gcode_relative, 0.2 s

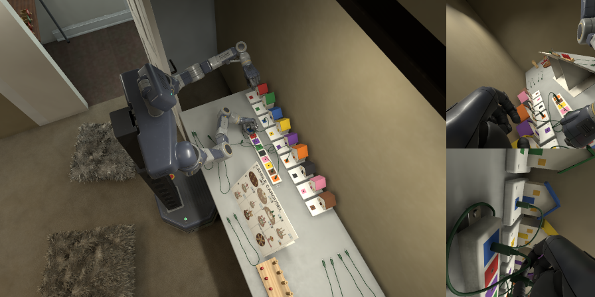R 537 11 68, 21 -82 -54, 97 23 2, 1, tips 17 34 106, 19 56 108, 7 45 63, -10 42 56, -22 42 51. L 580 188 282, 0 -50 -87, -1 87 -50, 12, tips 18 -28 106, 18 -65 107, 7 -44 75, -10 -41 66, -21 -39 59. Base. Camera 79 -742 1607, 14 43 -89, 93 -37 -3

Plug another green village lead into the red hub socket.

T1 G91 G1 X-0.5 Y0.2 Z-12.2 A-0.2 B0.6 C-0.1 S0.0
T2 G91 G1 X0.0 Y0.0 Z0.0 A0.0 B0.0 C0.0 S12.2
